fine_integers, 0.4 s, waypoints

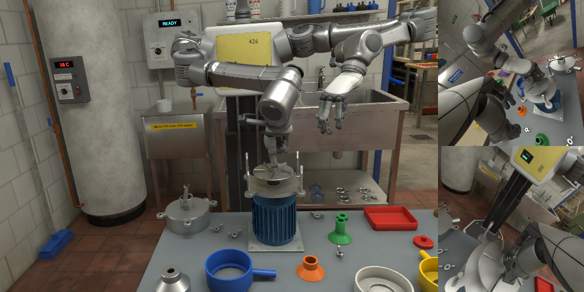R 593 89 242, -1 0 -100, -100 10 1, 4, tips 18 38 122, 18 66 124, 7 49 68, -11 47 60. L 573 250 342, 0 0 -100, -71 70 0, 40, tips 14 -23 134, 26 -78 135, 7 -79 135, -11 -43 71. Base. Camera 1456 42 602, -94 -12 -32, -10 99 -7
59305,8868,24193,21068,-23276,-123,375,1759,3759,12156,1825,6634,12394,679,4873,6757,-1086,4693,6024,57300,25023,34182,12105,-28975,2,3988,1400,-2250,13362,2565,-7842,13540,681,-7874,13510,-1078,-4341,7130,0,0,0

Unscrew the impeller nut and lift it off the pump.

59394,8747,24187,21031,-23279,66,0,1768,4511,11950,2010,5628,11978,682,4795,6818,-1162,4635,6003,57311,25085,34156,12105,-28972,13,4005,1383,-2242,13360,2562,-7826,13550,678,-7896,13507,-1078,-4349,7069,7,-2,0
